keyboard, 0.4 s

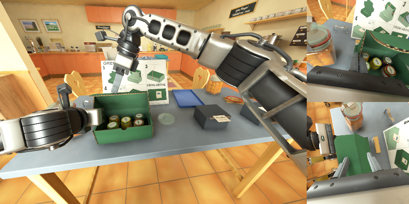R -138 136 369, -43 90 2, -15 -9 98, 55. L -224 237 335, -12 46 88, 99 1 13, 2. Base. Head -12 29. Camera 1182, 0 49 87, 100 0 0

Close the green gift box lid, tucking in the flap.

R> d1 f35 s1 k8 l1 L> x2
